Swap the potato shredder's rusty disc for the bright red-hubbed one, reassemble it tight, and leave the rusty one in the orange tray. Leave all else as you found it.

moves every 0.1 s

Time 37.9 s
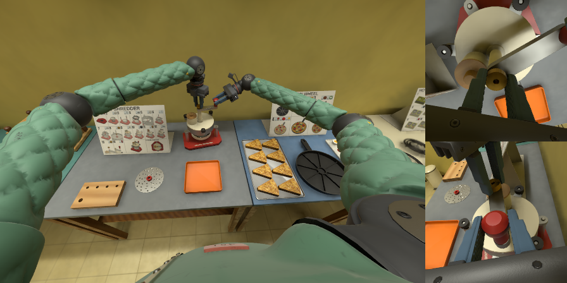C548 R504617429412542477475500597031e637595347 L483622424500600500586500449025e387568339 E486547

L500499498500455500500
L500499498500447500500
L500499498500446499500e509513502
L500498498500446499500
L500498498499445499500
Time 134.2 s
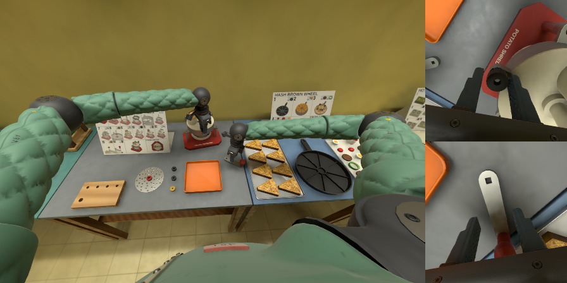C548 R533675371500600500552500585044e650586339 L489646400500600500459500591034e381569336 E486547

L500499498500554500500
L500498499500555500500
L499498499500555500500e507495504
L499498499500553500500
L499499499500554500500
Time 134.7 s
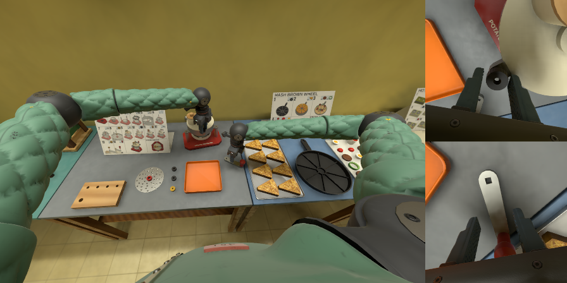C548 R533675371500600500552500585044e650586339 L489646399500600500556500583034e381566337 E486547

L499499498500554500500
L500498498500555500500
L500498499500553500500
L500498499500555500500
L499499499500555500500
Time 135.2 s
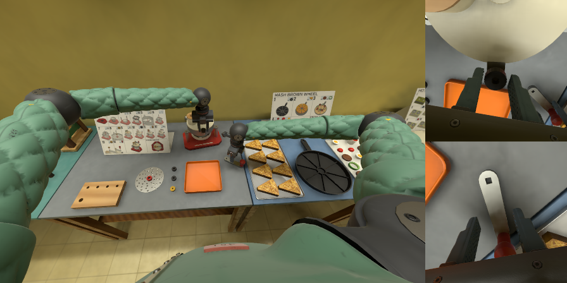C548 R533675371500600500552500585044e650586339 L489646399500600500600500506034e382564337 E486547

L499499498500554500500
L499499498500547500466
L499498499500527500500
L499499499500509500500
hold
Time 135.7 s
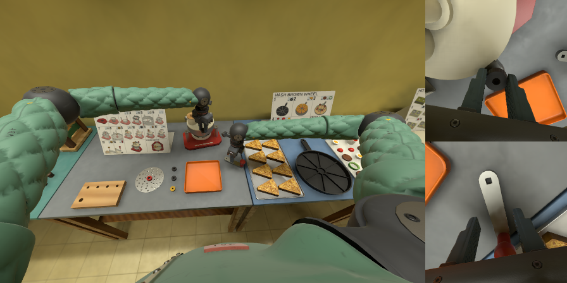C548 R533675371500600500552500585044e650586339 L488646400500600500577500436026e382563337 E486547

hold
hold
L501498498500477500500e505504502
L501498498500454500500
L501498498500446499500
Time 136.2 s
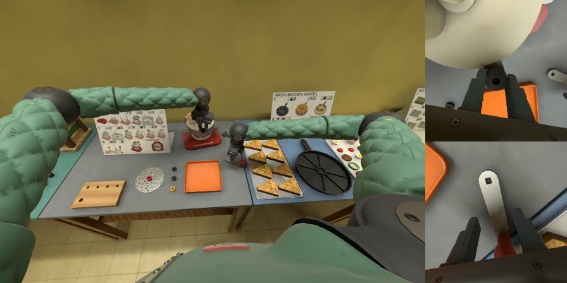C548 R533675371500600500552500585044e650586339 L489646400500600500593500463026e382563337 E486547

L501498498500444499500
L500498498500445500500e505506502
L500498498500445500500
L500498498500445500500
L500498498500445500500
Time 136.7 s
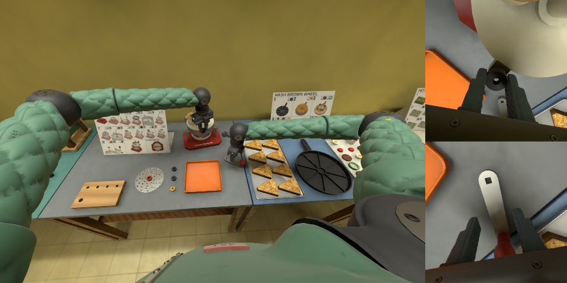C548 R533675371500600500552500585044e650586339 L489646399500600500573500569026e381565337 E486547

L500498498500445500500
L500498498500446500500
L500498497500444500500
L500498497500444500500e504507501
L500498497500445500500
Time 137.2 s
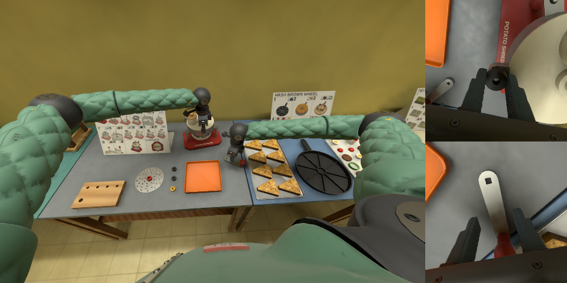C548 R533675370500600500552500585044e650586338 L489646399500600500490500599026e381568336 E486547

L499498497500446500500
L499498497500445500500
L500498496500445500500
L500498496500444500500
L500498496500446500500
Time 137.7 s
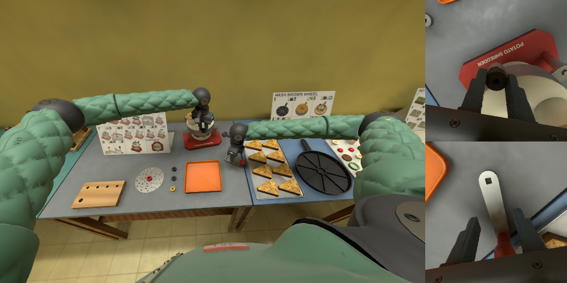C548 R533675370500600500552500585044e650586338 L489646400500600501406500534026e381572335 E486547

L500498496499446500500
L500498496499446500500e505509501
L500498496499445499500e505509501
L501498496499445499500
L501498496499445500500
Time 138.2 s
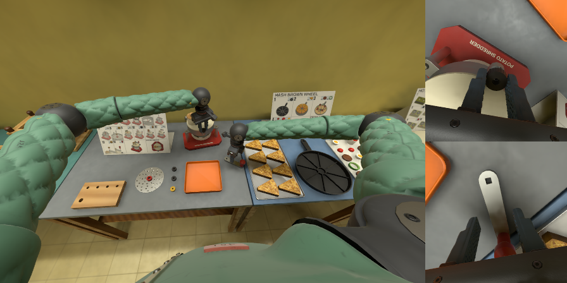C548 R533675370500600500552500585044e651586338 L489646400500600500421500439026e380575335 E486547

L501499496500446500500
L501499496500445499500
L501499497499445499500
L501498497499458499500
L501497497
